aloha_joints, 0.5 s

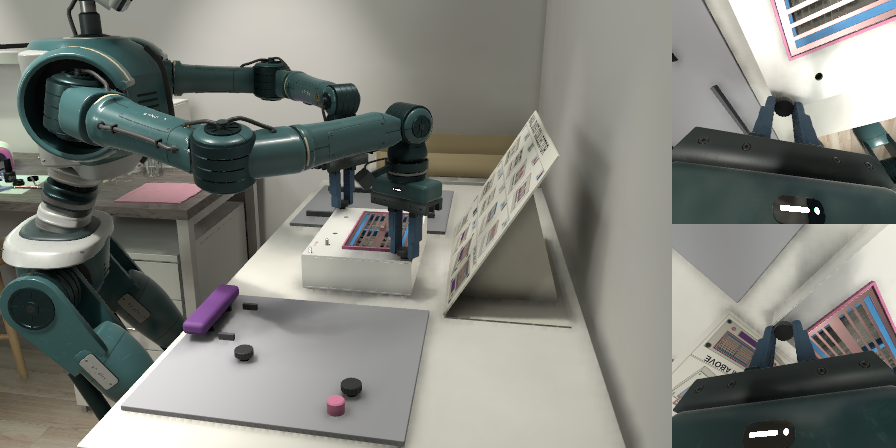R joints 77 42 -73 70 -101 94 165, 565 -303 85, 0 1 -100, -66 75 1, 25. L joints 87 9 -91 76 -92 87 -165, 494 -7 86, 0 0 -100, -79 -62 0, 25. Torso joints 351. Base. Camera 356 -1273 462, 9 94 -32, 99 -10 -2
[1.516, 0.165, -1.596, 1.330, -1.612, 1.527, -2.880, 0.23, 1.342, 0.727, -1.280, 1.223, -1.769, 1.640, 2.885, 0.23, 0.351, 0.000, 0.000, 0.000]

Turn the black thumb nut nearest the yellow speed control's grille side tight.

[1.508, 0.169, -1.583, 1.337, -1.627, 1.529, -1.951, 0.36, 1.386, 0.733, -1.353, 1.221, -1.724, 1.612, 1.968, 0.37, 0.351, 0.000, 0.000, 0.000]
